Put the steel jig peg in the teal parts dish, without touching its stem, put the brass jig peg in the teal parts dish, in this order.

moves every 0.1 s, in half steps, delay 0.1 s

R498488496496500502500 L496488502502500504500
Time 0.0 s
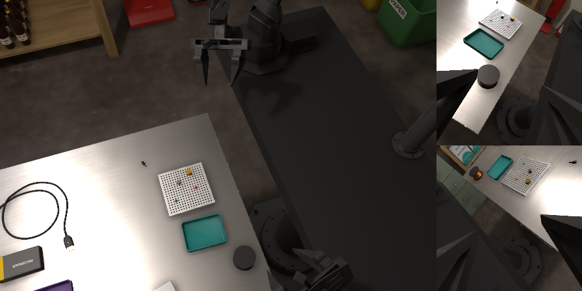C560 R501688398498568427406523524066 L530689291456558568580491559066

R491488489498500503500
R483486476501498506500
R473488456503496510500 L496488499500500503500
R463490434505494511489
R454498413507492510500
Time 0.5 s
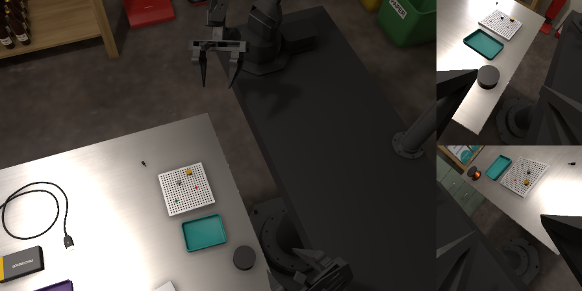C560 R498688395497570428405521524066 L530689291456558568580492559066

R443506398509490511489 L494488501
R437512386512490511500
R436514380513490512490
R433514376513490512500
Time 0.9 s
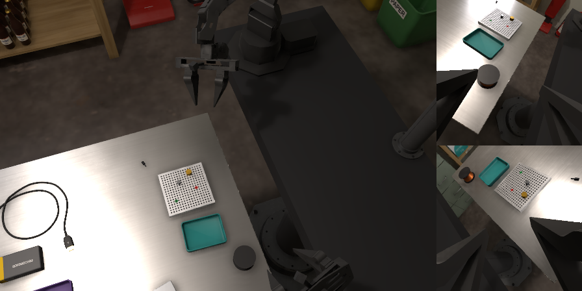C560 R490692380498575434403515520035 L530689291456558568580492559066

R431516372512488514492
R429522373512488514500
R429532376511488513500
R438540387511490513500
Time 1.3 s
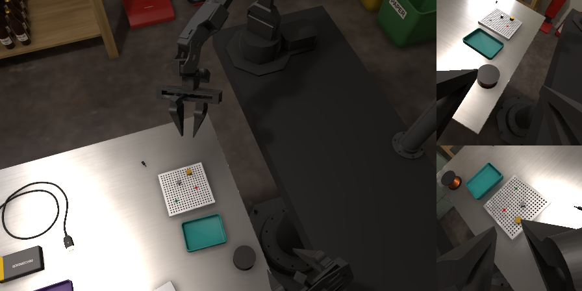C560 R479697362497581441402508516027 L530689291456558568580492559066

R450548405509490511500
R467542430509490511500
R481532454507492510500
R490516473503494510500
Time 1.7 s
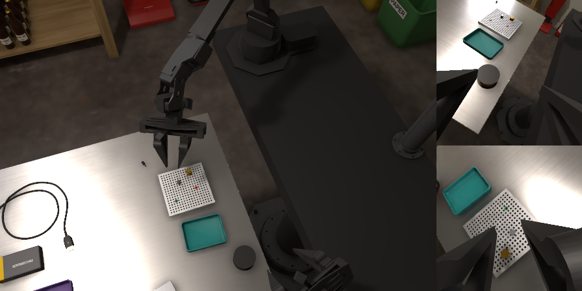C560 R472707349496585447401502511027 L530689291456558568580492559066

hold
hold
hold
R499482487
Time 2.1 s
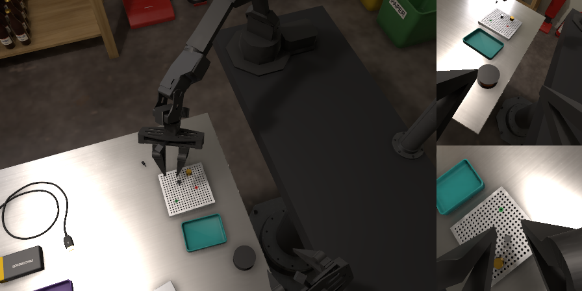C560 R471711348495586449400500509027 L530689291456558568580492559066

R507496493498498503500
R516514499500498503500
R524536505503496502500
R527552504504496501500
R520550502503496502500
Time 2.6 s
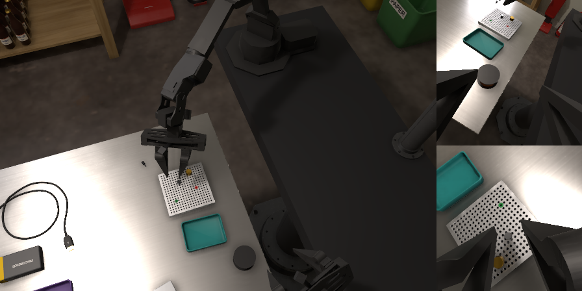C560 R473716349495587451400499509027 L530689291456558568580492559066

R513540499502496504500
R507526497502496504500
R503518495
R502508494
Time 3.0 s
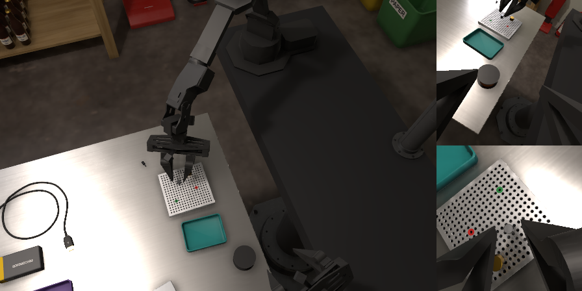C560 R475724350495588453400498508027 L530689291456558568580492559066

hold
hold
hold
R503490492498498503482
hold
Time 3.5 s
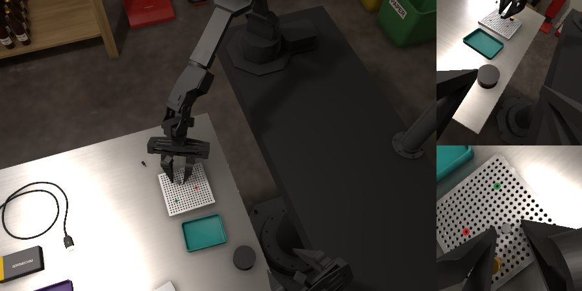C560 R474725349495588454400498507027 L530689291456558568580492559066

hold
R503490495497498500497
R503486492
R501470491494500501500
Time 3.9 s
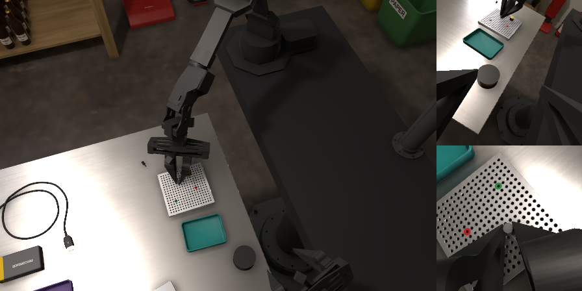C560 R475725349495588454400498507009 L530689291456558568580492559066

R499452487492500504500
R499442487
R499430487
R499420484
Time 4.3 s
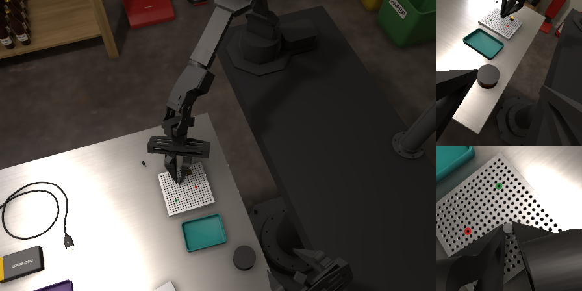C560 R475724350495589454400498507009 L530689291456558568580492559066

R499414484
R499422484
hold
hold
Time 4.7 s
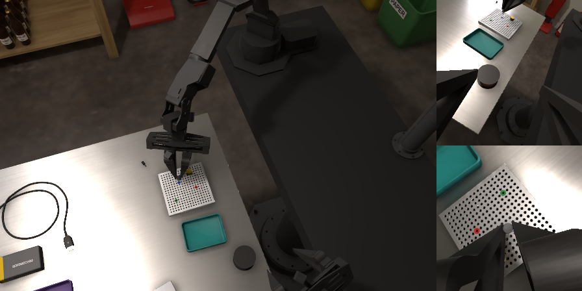C560 R475719350495589454400498507009 L530689291456558568580492559066

hold
R503460478492498504500
R510464468493496503500
R521458443494492501500
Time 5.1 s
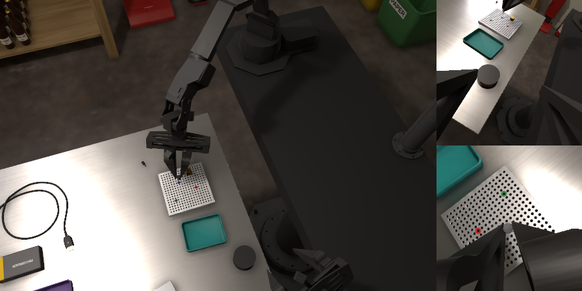C560 R475718349495589454400498506009 L530689291456558568580492559066

R529454418494490501500
R539458390493486503500
R546462370490486503500
R553472361490486503500
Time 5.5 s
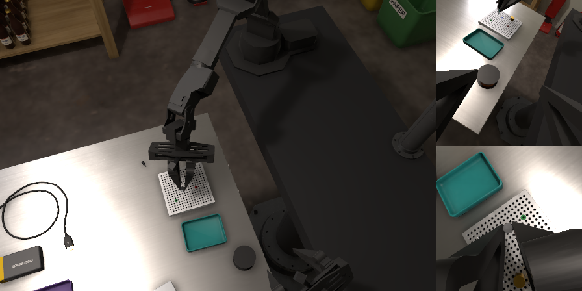C560 R480714336498588453400498501009 L530689291456558568580492559066

R553480364490486503500
R544496387490486503500
R529508415490488503500
R510518451493492500500
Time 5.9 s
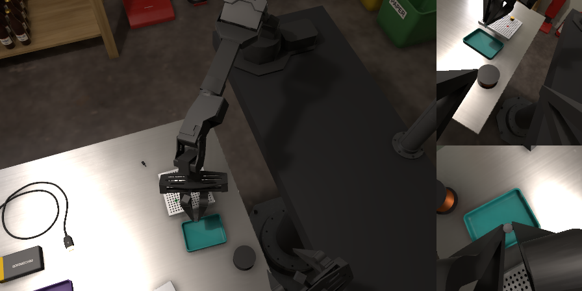C560 R488717318501587451400498493009 L530689291456558568580492559066

R496516478
R491504491
hold
hold
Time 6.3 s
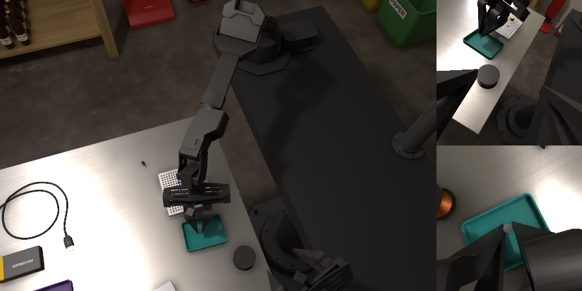C560 R489721316503587450400498491009 L530689291456558568580492559066

R490484497497500500500
hold
hold
R491490496
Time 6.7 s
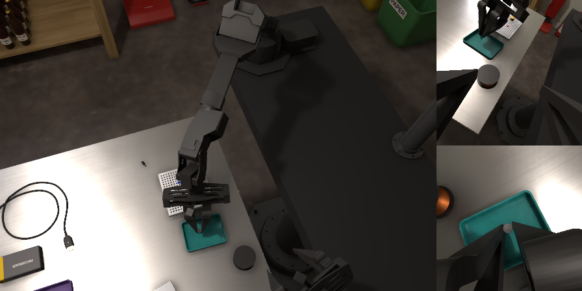C560 R489722317504587451400499490009 L530689291456558568580492559066

R492498497496500502500
R492506497
R493508500
R492502497
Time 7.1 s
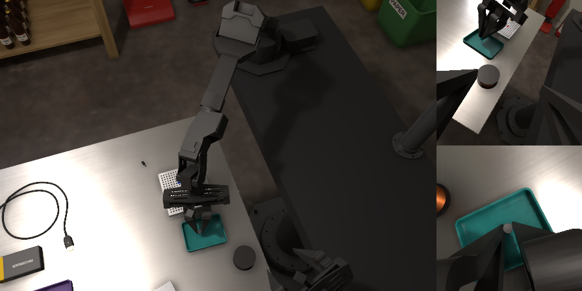C560 R489725317504587451400499490009 L530689291456558568580492559066

R492494497497502500514
hold
hold
hold
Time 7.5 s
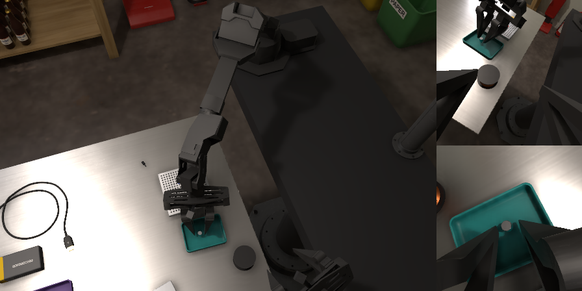C560 R489726317504587452400499490023 L530689291456558568580492559066

hold
hold
hold
R496454492493502503500
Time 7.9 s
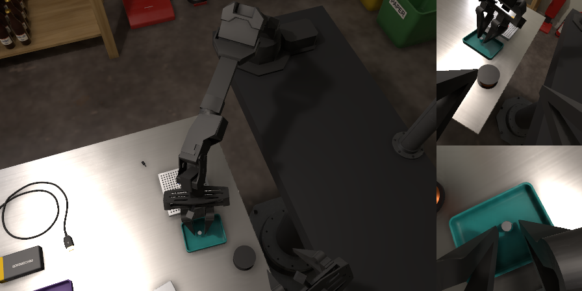C560 R489726317504587452400499490023 L530689291456558568580492559066

R499424492492504504500
R494402501493506503500
R490380515492508504503
R484374540490508503500
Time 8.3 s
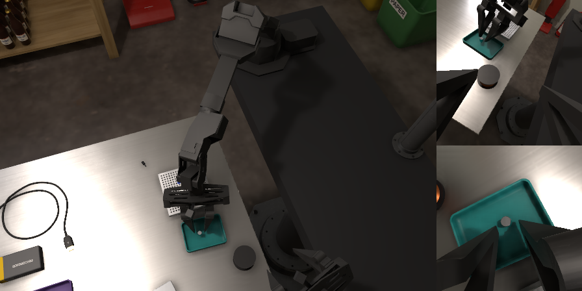C560 R489722318503588453400500493023 L530689291456558568580492559066

R478390573490510503506
R470418604492512504500
R466440620492512504503
R467456629494510505500
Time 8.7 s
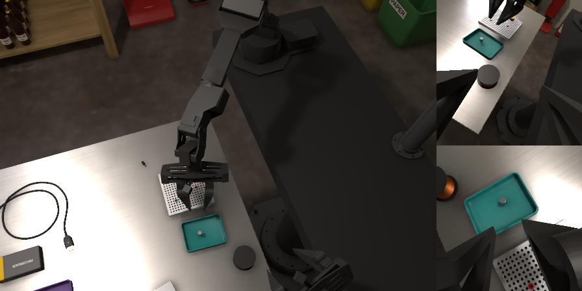C560 R486714332500588453400499497032 L530689291456558568580492559066

R470466628494510505500
R472476615495510504500
R476488596493510503500
R484506567496510502500
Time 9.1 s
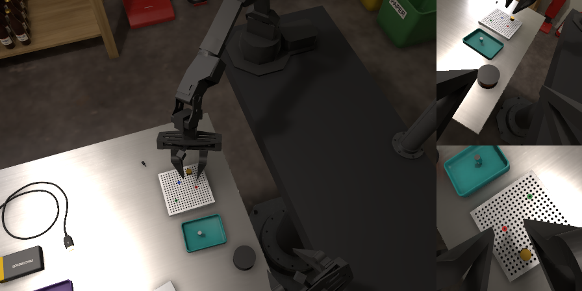C560 R482715352498589454400499502032 L530689291456558568580492559066

R491518540497510500500
R496510517
hold
R494486498
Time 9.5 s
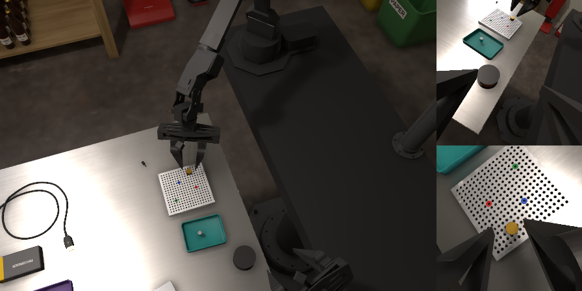C560 R481720357497589455400499506032 L530689291456558568580492559066

R494484498496502502500
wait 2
R493494493
R493504490495500504500
R495512489
R500516490495500504500
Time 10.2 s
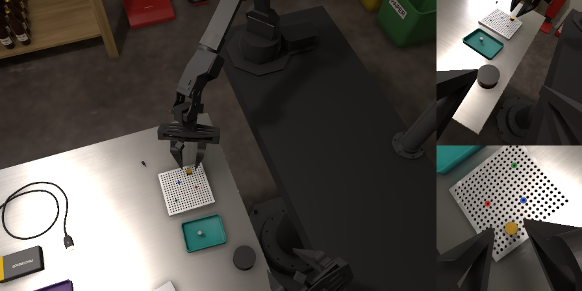C560 R481721357496589454400499506032 L530689291456558568580492559066

hold
hold
R503494492
hold
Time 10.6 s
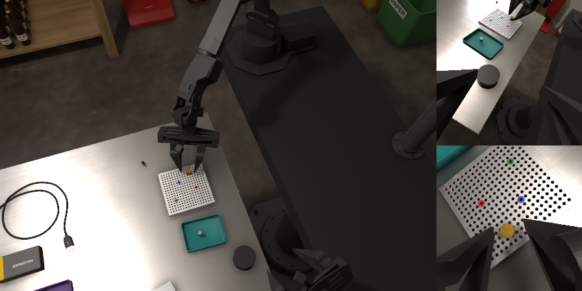C560 R481723356495589454400498507032 L530689291456558568580492559066

hold
R504492491
R507494490
R508494489
hold
